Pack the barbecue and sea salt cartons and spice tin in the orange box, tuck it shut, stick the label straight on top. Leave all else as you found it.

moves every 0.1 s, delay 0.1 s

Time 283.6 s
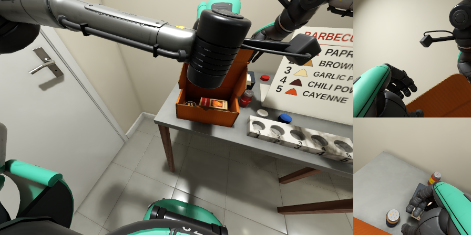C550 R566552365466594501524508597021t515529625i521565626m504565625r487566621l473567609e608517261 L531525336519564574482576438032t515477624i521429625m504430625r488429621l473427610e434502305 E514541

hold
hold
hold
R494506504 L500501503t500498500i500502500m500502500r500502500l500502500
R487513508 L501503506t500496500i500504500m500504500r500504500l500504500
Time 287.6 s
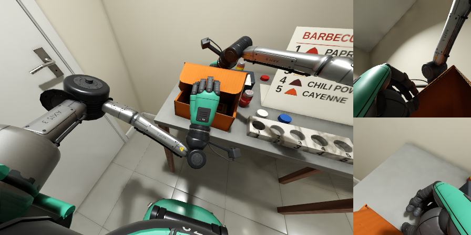C549 R537583376466594501523507597019t515531624i521565626m504565625r487566621l473567609e590528277 L531558329527508596496600493002t517455621i522438625m504438625r488443621l473439609e442548311 E514541

Rt499496500 L502502506
Lt501479489i499514495m500511496l500501500
Rt499494501
Rt499493501
R500500500t499493501 Lt501483492i500511497m501508498
R503491498501500501500t500493501 L500501503t500494498i500504499m500503499
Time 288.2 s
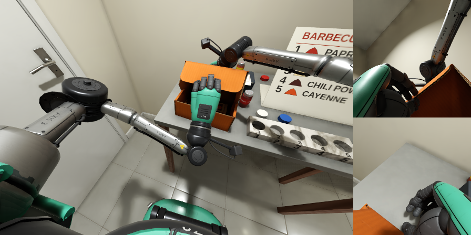C549 R537583376466594501523507597018t515532624i521565626m504565625r487566621l473567609e590528277 L532557330527511596495599490003t517456622i521438625m503437625r488443621l472441609e441549311 E514541

R507481496t500493501 L500499502t500501500i500499500m500499500r500499500l500499500e494505498
R512477494502501502500 L499497501t500501500i500499500m500499500r500498500l500498500e493507497
R514478492502501502500 L498496498499500501500t500502500i500498500m500498500r500497500l500497500e493507497
R519479489502500502500t500502500 L494495491t500502500i500498500m500497500r500497500l500497500e491509496
R525479486502500503500t500504500 L488496484499500500500t500503500i500497500m500496500r500497500l500496500e487514493
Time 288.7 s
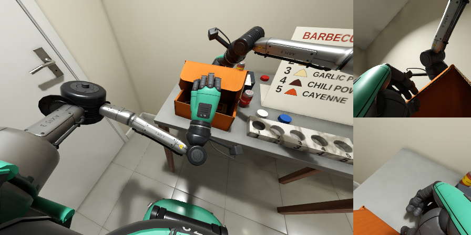C549 R541574373464593504524505597025t515525625i521565626m504565625r487566621l473567609e595524273 L531556330527513595494599488007t517458622i521435625m504436625r488440621l472439609e439552309 E514541

R535479481503500504500 L479495477498501498500r500498500e479519489
R544480475504501504500 L471494476496501495500i500499499m500499500e469522484
R549482471504501504500 L461495492492503488500m500501500e453521476
R548484468504501505500 L453497512488505482500t499507501i500501500m500502500r500498500l500497500e441510470
R538490466504501505500 L449500524486506479500t499509502i500502501m500502500e438493470
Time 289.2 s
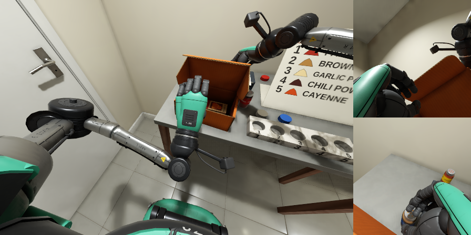C550 R557565364459591509525501597021t515529625i521565626m504565625r487566621l473567609e613522257 L521554321529517594498599483013t517461622i521432625m504432625r488437621l472435609e424561302 E514541

R528493466504501505500 L450500527486506478500t499508502i500503501r500498500e443479470
R516496469503501504500 L453501529485505478500t499505501e448473469
R508499471502501504500 L458502532485505479500e457473469
R499502465503501505500 L472505537487505481500t500502500e474480479
R493503457504502506500 L487508542489504484500
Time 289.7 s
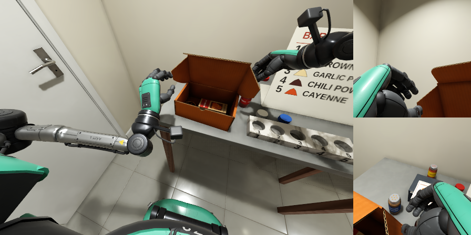C549 R572560346451585518527496596021t515529625i521565626m504565625r487566621l473567609e625525236 L495555336549527583533582454021t515470624i521435626m504434625r488435621l472432609e395551286 E514541

R488505452505503507500 L502508542491503488500
R484507453505503507500 L509508537493502492500
R485507466505503507500 L510506528495501495500
R488506481505503507500 L508505520497501496500
R493504492 L505502511
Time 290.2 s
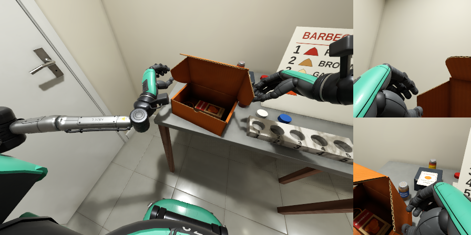C549 R565562324443577528533490594021t515529625i521565626m504565625r487566621l473567609e629530214 L495560355559529576545566440022t515472624i521435626m504434625r488435621l472432609e396550287 E514541

hold
hold
R500500500500500500500t501500499
hold
hold
R508501496499503495500t500502500i500497500m500498500r500497500l500497500 L491500496t500498500i500504500m500503500r500502500l500503500
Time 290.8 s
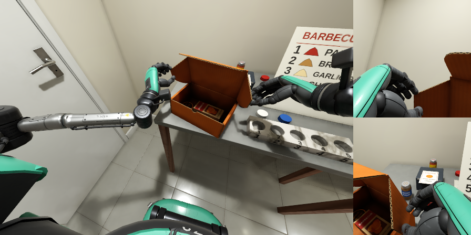C549 R564563322440574531535489593021t515529624i521565626m504565625r487566621l473567609e629531212 L496560358560529575546565439022t515472624i521435626m504434625r488435621l472432609e397551288 E514541

R515501491498506490500t500503501i500495500m500496501r500495500l500495500 L481500494499500501500t500495500i500506500m500505500r500504500l500505500
R513502486495508484500i500494500l500495500 L472496499496503504500i500507500m500505500r500504500l500505500
R507503484493510480500t500504500i500494500m500495500r500495500l500495500 L469491507494506506500t500496500i500507499m500505500r500504500l500505500
R500504484491511478500t500505500i500494500m500494500r500495500l500495500 L469488514491508508500t500496500i500507499m500505500r500504500l500505500
R495505485491511477500t500505500i500494500m500494500r500495500l500495500e498489535 L473488517489509510500t500496500i500506500m500505500r500504500l500505500
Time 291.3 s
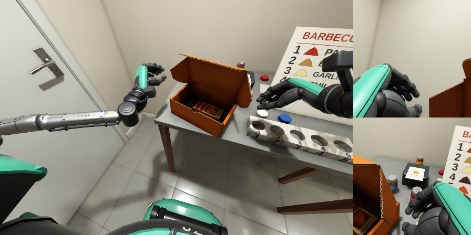C549 R569565317460586531542487590012t515532625i521559626m504560626r487560622l473561609e629530211 L486559358561535571540564434010t515467624i521443626m504440625r488439621l472438609e388544280 E514541

R493506486490511477500t500505500i500494500m500494500r500495500l500495500 L480488517489509511500t500496500i500504500m500505500r500504500l501505500
R491507486490512477500t500505500i500495500m500494500r500495500l500495500 L486489515489509511500t500496500i500503500m500506500r500504500l501505500
R483509485490512478500t500505500r500495500 L494490512489509511500t500496500r500504500l500504500
R474512484491511479500t500503499i500497499m500498499 L500491511490510510500t500496500r500505500
R462515484493508484500t501510496i499494497m501497498e461482573 L504492509490510510500t500498500l500501500
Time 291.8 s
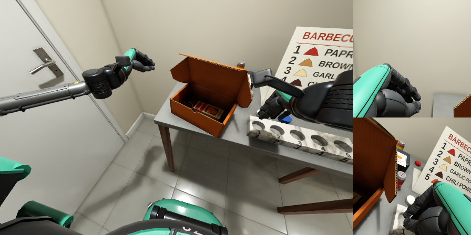C549 R566569309503598519555483582000t515540625i521552626m504551626r487552622l473554609e625524235 L477554366562559552516555418000t515461624i521449626m504449626r488445621l472446609e382535271 E514541

R452517486495504490500t502517493i499491496m501496497e451474567 L505493509490509511500t501492497i499506498m501503499
R449517489496502494500e444470558 L506493508489509511500t502481492i499511495m501505497
R451517493497502496500t501507498i500498499m500499500e440472549 L507493508489510511500t502479491i498512495m501505497
R457516500498501498500t501503499i500501500m500500501 L507493507489510511500t501489496i499507497m500502499
R466515506 L509497506489510511500t500500499i500502499m500499500
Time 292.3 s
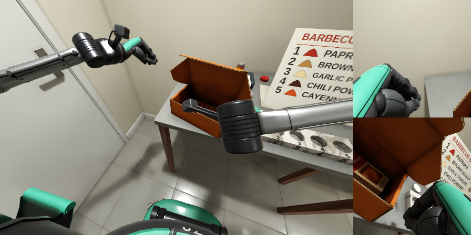C549 R544578303522597510559479578000t514541624i521548625m504549624r487551622l473553609e600513267 L480552370556578529492539408000t515456623i521449625m504451624r488449621l472447609e386533278 E514541

R480511512499500500500t501503499e465477510 L514498505490510511500e517490523
R493507514e475467500 L518501502490509510500e519490523
R502502511e491480496 L520502499491508510500
R506500507 L521505497492507509500t500498500
R512500507i501501500 L520507497493506507500
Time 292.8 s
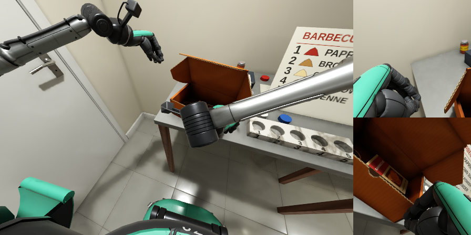C550 R535583308524597508559479578000t514539624i521548625m504549625r487551622l473553609e585504273 L486551371544589507473520406000t515458623i522449625m504450624r488449621l472447609e395528290 E514541

R516499509 L517506498494505506500
R518499511i500502500 L510503499m500501500
R519500512i500502500 L504501499499501501500
R518500511
R517500510
